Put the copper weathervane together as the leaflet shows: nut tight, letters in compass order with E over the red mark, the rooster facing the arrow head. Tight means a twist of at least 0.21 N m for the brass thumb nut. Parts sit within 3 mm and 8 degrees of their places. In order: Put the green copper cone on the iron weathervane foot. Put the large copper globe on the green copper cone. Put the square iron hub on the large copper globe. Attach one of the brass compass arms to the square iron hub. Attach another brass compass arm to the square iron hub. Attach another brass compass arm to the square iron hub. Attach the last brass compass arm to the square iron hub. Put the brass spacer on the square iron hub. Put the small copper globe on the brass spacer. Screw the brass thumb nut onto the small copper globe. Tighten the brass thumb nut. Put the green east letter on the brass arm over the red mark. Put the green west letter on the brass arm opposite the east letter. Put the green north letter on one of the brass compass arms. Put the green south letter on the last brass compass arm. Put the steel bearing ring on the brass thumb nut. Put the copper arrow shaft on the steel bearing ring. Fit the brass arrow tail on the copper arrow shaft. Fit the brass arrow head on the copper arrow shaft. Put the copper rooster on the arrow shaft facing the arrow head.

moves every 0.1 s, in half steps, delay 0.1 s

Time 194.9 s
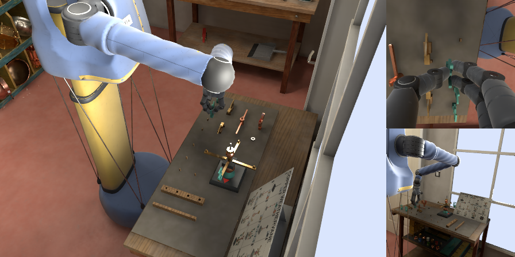C546 R517820596494600503408494539000t500488676i515509677m485509677e512687497

R544450416497502500500e465444441
R543452418
R545450419497502500500
R543452418
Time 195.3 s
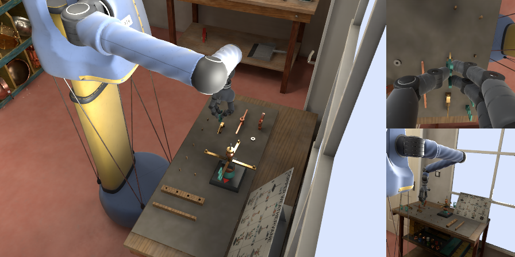C546 R527810578494600502409494540000t500488676i515509677m485509677e505676484

R544452416
R544452416497502500500e464454460
R544450416
R544452421497502500500
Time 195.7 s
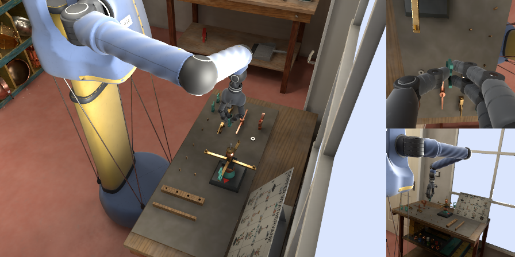C546 R537800559493600501409493541000t500488676i515509677m485509677e497666473

R539466427
R533486440497500500500
R517512465
R507528490
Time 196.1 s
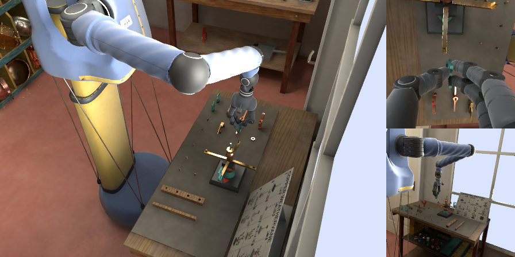C546 R546793543493600501410493542000t500488676i515509677m485509677e491661467

R500522503
R498506503
hold
hold
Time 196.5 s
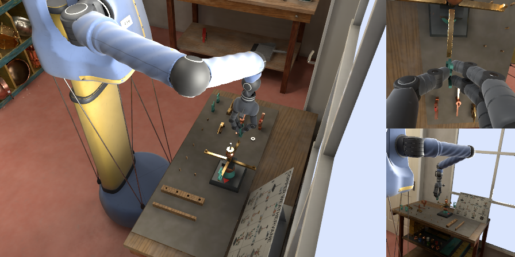C546 R547797542493600500410493542000t500488676i515509677m485509677e491663467

hold
hold
R496502495
R490504486
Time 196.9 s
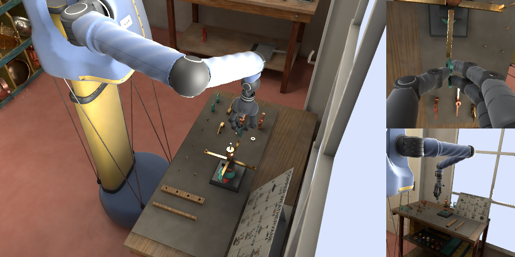C546 R547797541493600500410494542000t500488676i515509677m485509677e491663467

R488504482
R489504485e490500490
R491506491
R497504498
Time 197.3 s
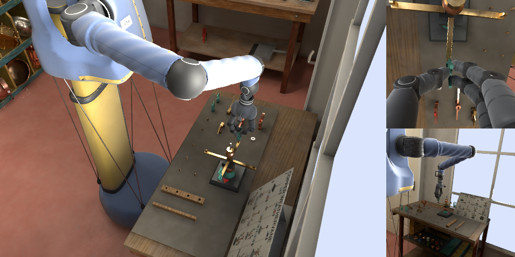C546 R545799537493600500410494542000t500488676i515509677m485509677e489664465

R499504502499502502500
R500506503
R498508503498500499500
R498506503
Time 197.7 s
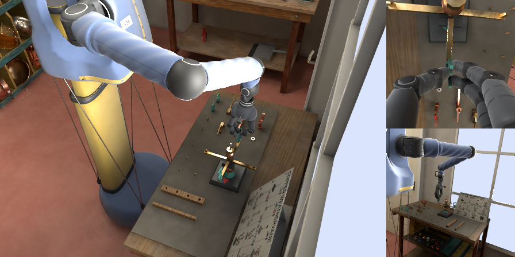C546 R545801537492600499410493543000t500488676i515509677m485509677e489664465

R499502502
hold
hold
hold
R498502503
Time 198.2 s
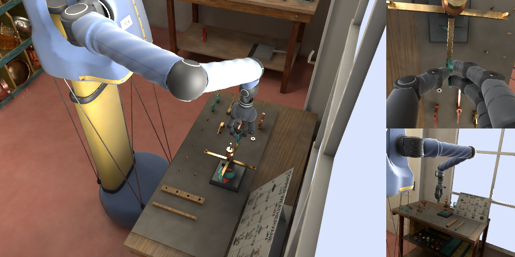C546 R545802537493600499410494543000t500488676i515509677m485509677e489665465

R498506503
R499508502
R499508502
hold
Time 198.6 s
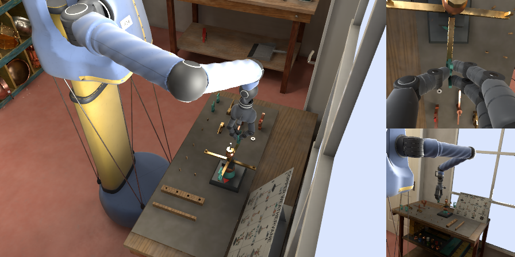C546 R545804537493600499410494543000t500488676i515509677m485509677e490666465

R498500503
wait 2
R498500503t500516492i500487494m500487494
Rt500506498i500495498m500495498
Rt500499500i500501500m500501500
Rt500498500i500502500m500502500
Rt500497500i500503500m500503500
Rt500496500i500504500m500504500
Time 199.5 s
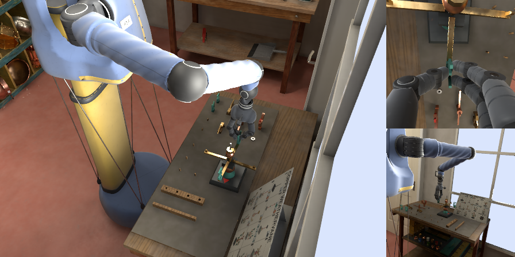C546 R545804537493600499410494543002t500486676i515511678m485511678e490667465

Rt500488500i500512500m500512500
Rt500491500
hold
hold
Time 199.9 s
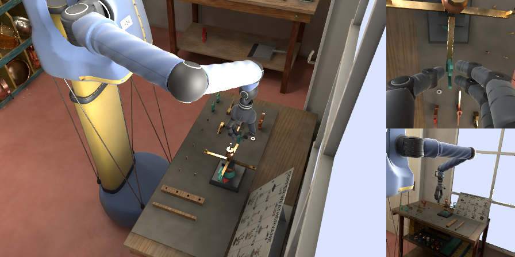C546 R545805537493600499410494543021t500477676i515520678m485520678e490667465

hold
hold
R499474502
R497450505t500499500i500501500m500501500
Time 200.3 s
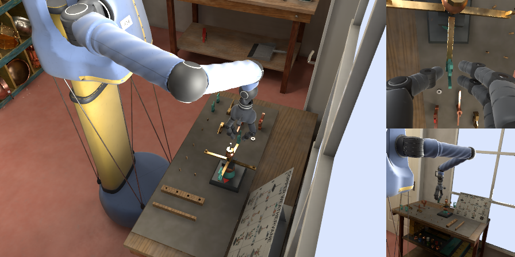C546 R545804537493600499410494543026t500475676i515523678m485524678e490667465

R495432518
R490434535e503464507
R484472562e521486522
R478514587502498501500e538518536
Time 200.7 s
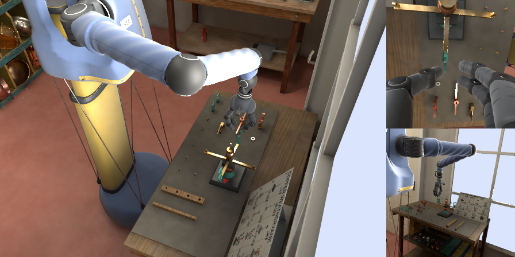C546 R543792541494600499410495543027t500474676i515524678m485524678e489660465

R474538599e547540545
R474538599e545540544
R472540600503498500500e545542551
R473536598
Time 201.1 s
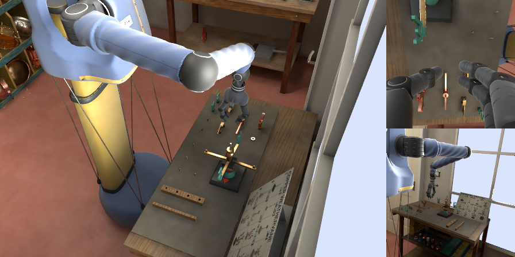C546 R538799562493600500409494542027t500474676i515524678m485524678e498665475

R470538599
R473536598501498498500
R470540599
R473538598e541542568
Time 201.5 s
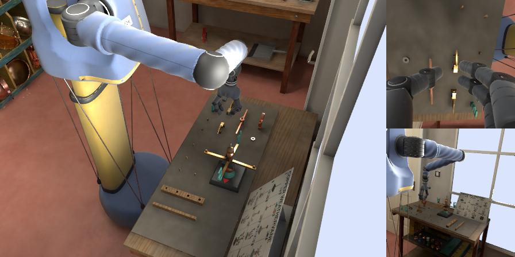C546 R531808582494600501409494540027t500474676i515524678m485524678e508674488

R473538598503498500500e538540568
R473538598
R471540597
R475534595501498498500
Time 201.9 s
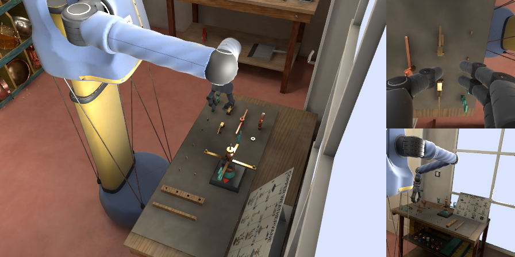C546 R525817603493600502408493540027t500474676i515524678m485524678e516683504

R475536592
R476532583501498498500
R481524565
R486516548
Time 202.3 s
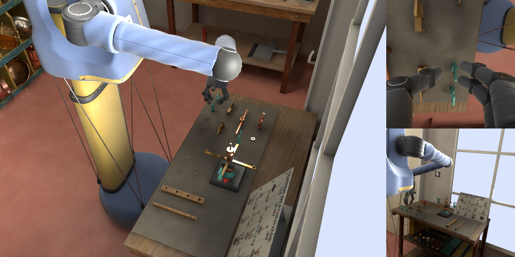C546 R520825621494600502408494538027t500474676i515524678m485524678e521693521

R492508526
hold
hold
hold
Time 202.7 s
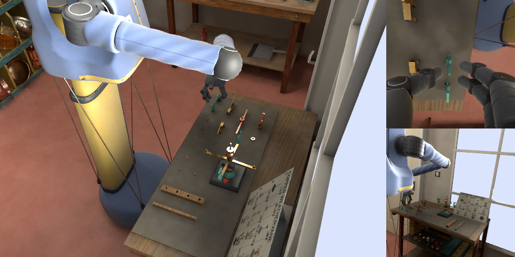C546 R518826625494600502408494538027t500474676i515524678m485524678e523696526

R500512503e498508499
R499528504502500501500e497516500
R498536503
R498532503
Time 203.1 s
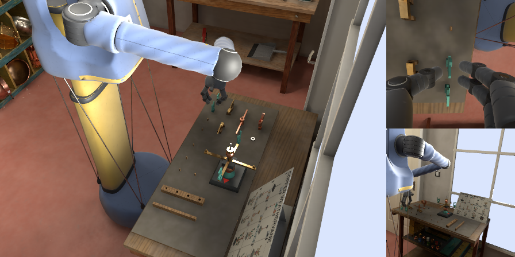C546 R519831625493600503408493538027t500474676i515524678m485524678e522698526

R498528503
R498524503
R499514502
hold
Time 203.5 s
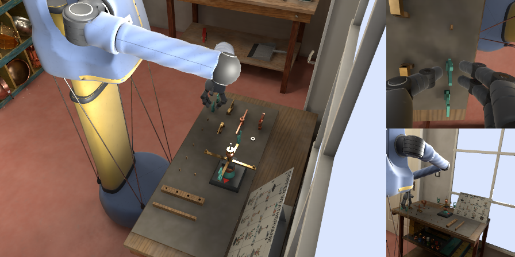C546 R518837626493600503408493538027t500474676i515524678m485524678e522702527

R499498502
Rt500503500i500497500m500496500
Rt500504500i500496500
Rt500504500i500496500m500496500
Rt500504500i500496500m500496500
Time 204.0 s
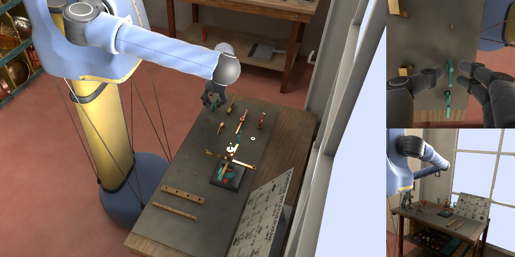C546 R518837626494600503408493538022t500477676i515522678m485521678e522703527

Rt500504500i500496500m500496500
Rt500504500i500496500m500496500
Rt500504500i500496500m500496500
Rt500504500i500496500m500496500
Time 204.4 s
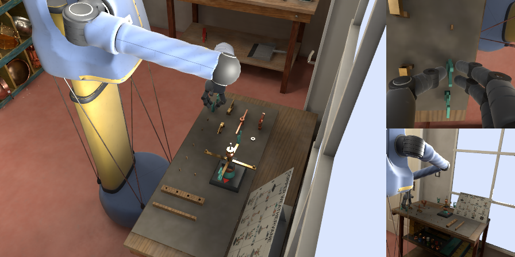C546 R518837626494600503408493538013t500482676i515517678m485517678e522703527

Rt500504500i500496500m500496500
Rt500504500i500496500m500495500
Rt500504500i500496500m500495500
Rt500504500i500496500m500495500
